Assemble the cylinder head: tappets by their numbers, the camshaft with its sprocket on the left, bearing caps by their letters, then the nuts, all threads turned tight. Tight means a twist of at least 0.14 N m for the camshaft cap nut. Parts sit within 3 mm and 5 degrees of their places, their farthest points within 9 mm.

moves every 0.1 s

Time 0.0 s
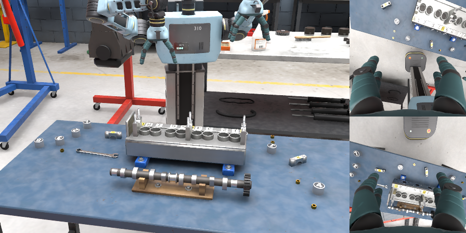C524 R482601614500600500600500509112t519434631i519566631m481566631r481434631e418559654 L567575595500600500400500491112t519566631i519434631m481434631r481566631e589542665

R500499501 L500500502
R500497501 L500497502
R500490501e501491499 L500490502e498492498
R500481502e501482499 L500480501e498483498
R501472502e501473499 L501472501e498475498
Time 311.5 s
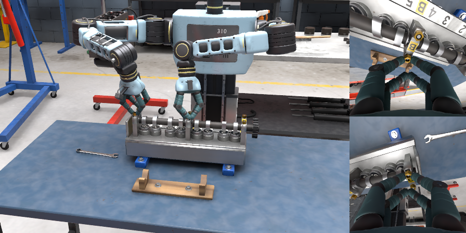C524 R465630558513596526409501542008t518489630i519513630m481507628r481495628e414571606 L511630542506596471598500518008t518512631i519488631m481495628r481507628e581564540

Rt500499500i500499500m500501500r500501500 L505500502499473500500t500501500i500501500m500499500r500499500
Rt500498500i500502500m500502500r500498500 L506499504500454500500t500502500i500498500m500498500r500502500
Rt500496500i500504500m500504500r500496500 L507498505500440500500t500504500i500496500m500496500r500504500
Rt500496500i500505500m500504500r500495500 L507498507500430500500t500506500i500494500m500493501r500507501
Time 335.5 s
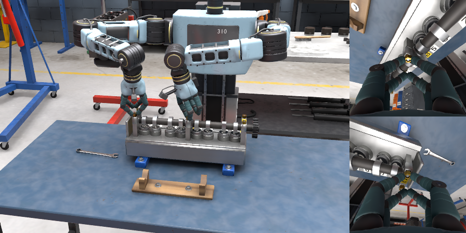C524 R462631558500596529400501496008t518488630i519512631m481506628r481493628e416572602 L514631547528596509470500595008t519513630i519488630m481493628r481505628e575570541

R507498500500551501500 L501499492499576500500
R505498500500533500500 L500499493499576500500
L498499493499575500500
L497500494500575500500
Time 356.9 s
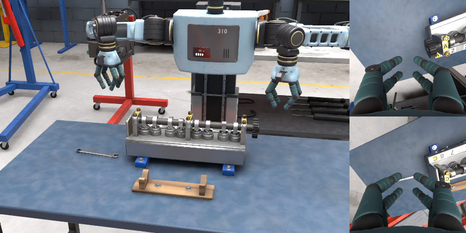C524 R438616583500600500586500450023t519481631i519519631m481519631r481481631e415581653 L587617536501600501414500550022t519519631i519481631m481481631r481519631e654570571

done
